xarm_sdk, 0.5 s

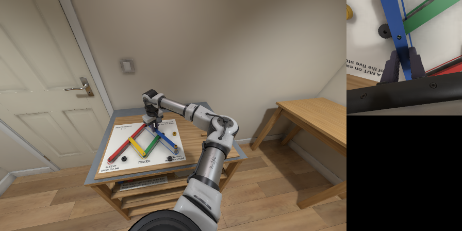R 778 14 863, 0 0 -100, -57 82 0, 19. Base. Camera 255 -14 1373, 77 -13 -62, -16 -99 0
arm.set_servo_cartesian([778.5, 14.3, 863.2, -179.7, 0.0, -145.4])
arm.set_gripper_position(147)
base.move(0.0, 0.0, 0.0)

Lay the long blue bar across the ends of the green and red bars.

arm.set_servo_cartesian([778.5, 14.4, 852.0, -179.7, 0.0, -145.4])
arm.set_gripper_position(89)
base.move(0.0, 0.1, 0.0)
